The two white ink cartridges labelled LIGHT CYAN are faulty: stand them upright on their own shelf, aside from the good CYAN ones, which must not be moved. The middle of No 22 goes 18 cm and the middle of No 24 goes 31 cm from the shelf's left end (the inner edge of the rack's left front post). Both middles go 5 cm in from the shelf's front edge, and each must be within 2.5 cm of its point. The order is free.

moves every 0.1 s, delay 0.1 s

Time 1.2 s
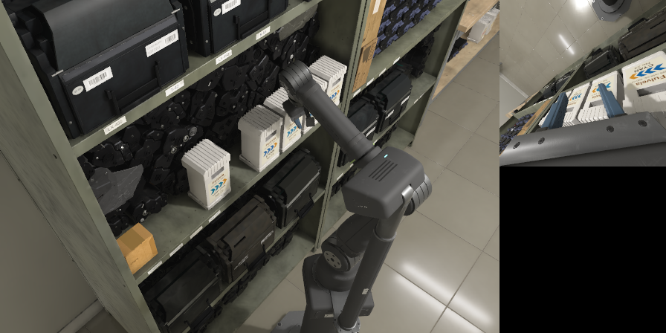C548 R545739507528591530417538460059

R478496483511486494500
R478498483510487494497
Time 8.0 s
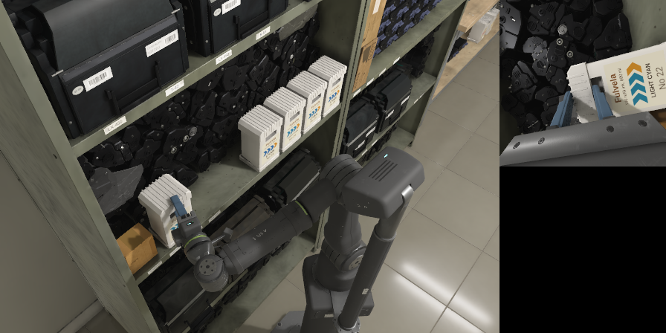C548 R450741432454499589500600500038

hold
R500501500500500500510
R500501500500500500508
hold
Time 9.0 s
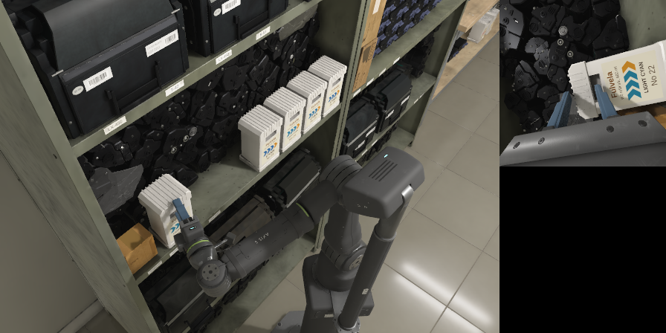C548 R452742429454499589500600500046

R506500490
hold
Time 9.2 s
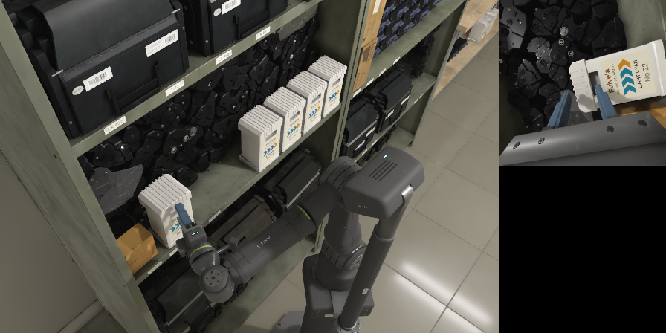C548 R454742424453499589500600500046

R500500500
hold
R501500501
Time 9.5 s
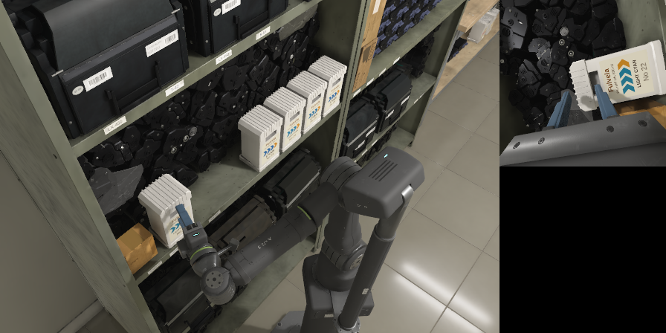C548 R454742424454499589500600500046

R508499505499500499500
R516498511
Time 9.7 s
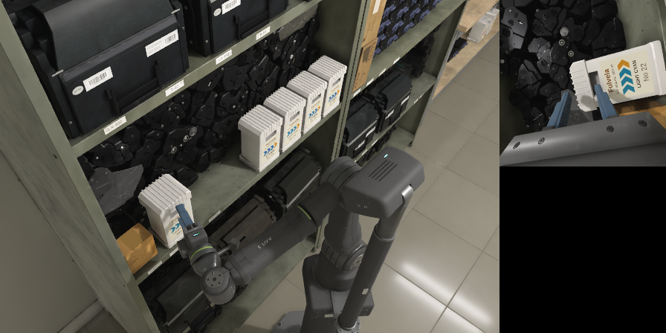C548 R455742424454500589500600500046

R527498520
R536497528
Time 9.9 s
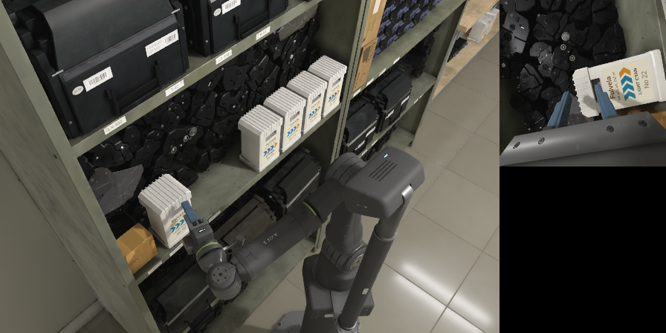C548 R459741427453501588500600500046

R541496535500501499500
R538498537
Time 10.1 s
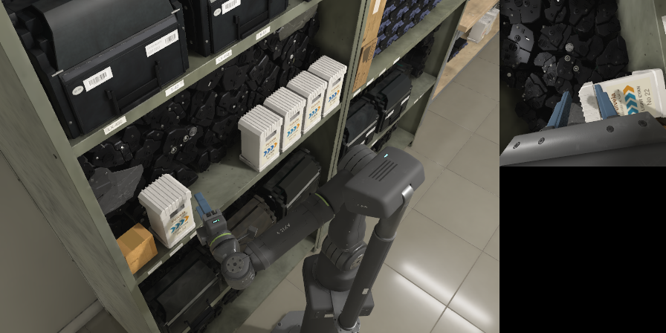C548 R468740434453500588500600500046

R539498541499501499500
R537499541
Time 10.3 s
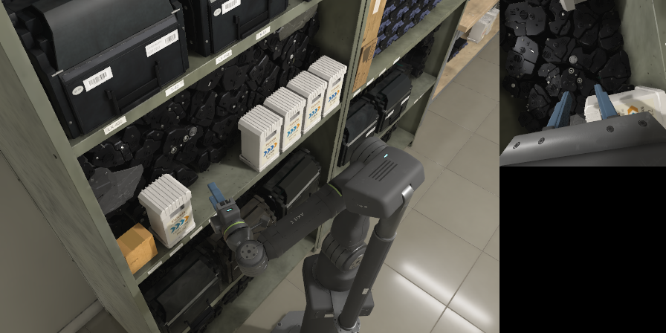C548 R476740443454501589501600500046

R537499543499502500500
R534499541
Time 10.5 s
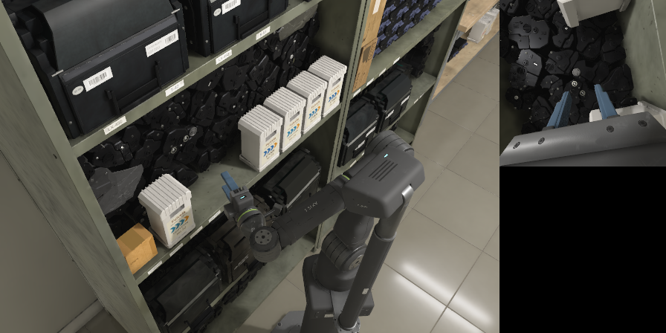C548 R485740452454502589502600499046

R536499542
R537500542500502499500
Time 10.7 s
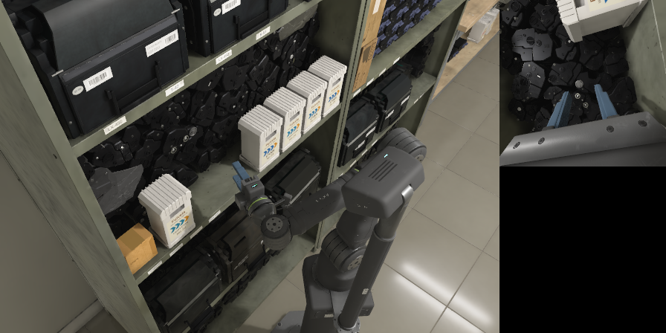C548 R492740461455502589502600499046

R537500542
R537500542500502500500
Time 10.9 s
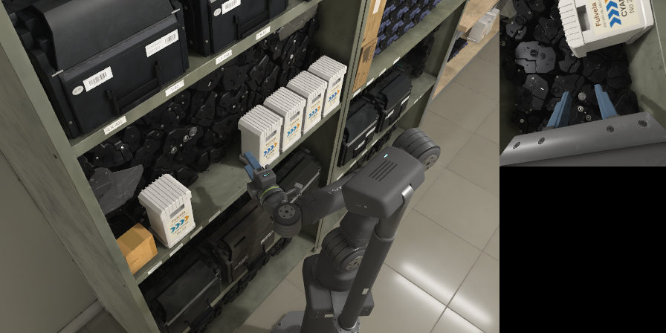C548 R500740470456502590502600499046

R538500540500502501500
R539501540500503501500
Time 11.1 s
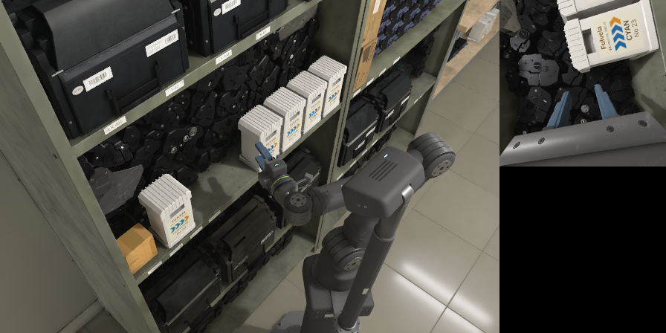C548 R509740480457502590502600499046

R538502540500503501500
R537502539500503500500
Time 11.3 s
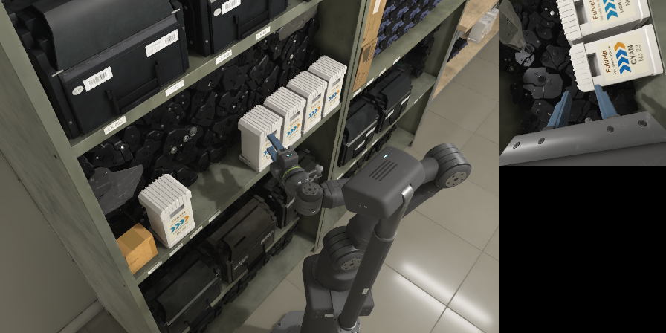C548 R517740488459501591501600499046

R536502535500504500500
R530502529501504501500
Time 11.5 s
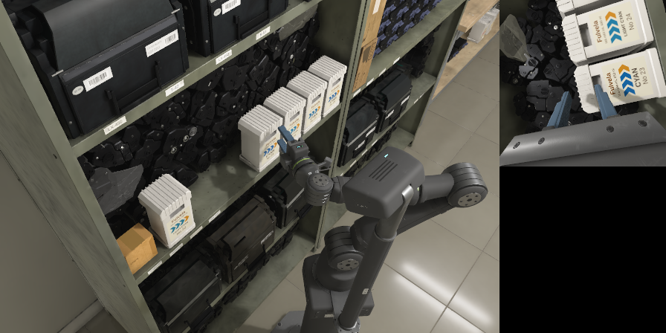C548 R526740497461501592501600499046

R527502528501504501500
R524501528500504500500
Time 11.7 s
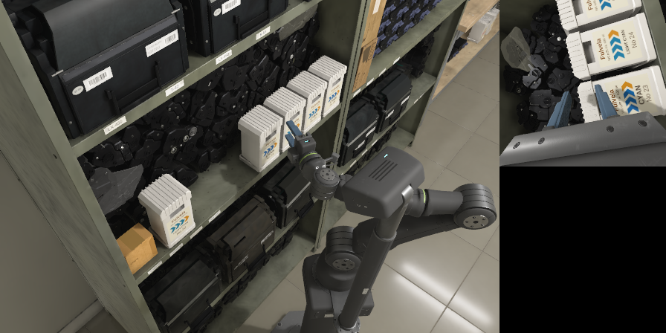C548 R532741503464500593500600500046

R518502526500504500500
R512501521500503500500
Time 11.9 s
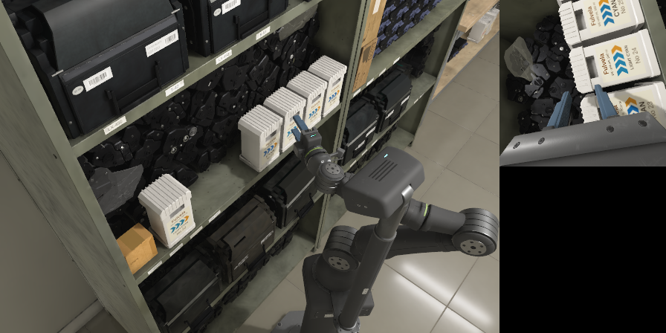C548 R537741509467500594500600500046

R507501516500502500500
R503500509
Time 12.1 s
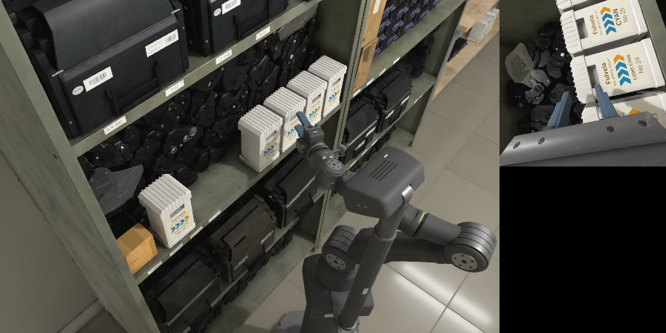C548 R539742513469500595500600500046

hold
R500500500
